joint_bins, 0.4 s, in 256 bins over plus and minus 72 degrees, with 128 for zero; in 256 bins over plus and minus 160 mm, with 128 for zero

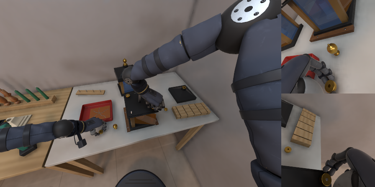R joints 125 -3 -132 95 125 -88 173, 445 -68 178, 0 0 -100, -19 -98 0, 30, tips 15 24 124, 23 69 125, 6 69 125, -10 40 60, -22 40 54. L joints 86 78 -124 130 39 -30 37, 379 244 15, 0 0 -100, -77 63 0, 20, tips 15 -29 124, 24 -63 126, 6 -64 126, -10 -41 61, -22 -40 55. Torso joints 696. Base. Head 0 45. Camera 131 1 590, 71 0 -70, 0 -100 0

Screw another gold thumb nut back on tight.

121 144 146 154 80 125 101 82 128 128 128 128 128 128 128 128 128 128 128 129 128 128 130 128 128 128 128 128 128 128 12 128 128 128 128 128 128 128 128 128 128 128 128 128 128 128 128 128 128 128 128 128
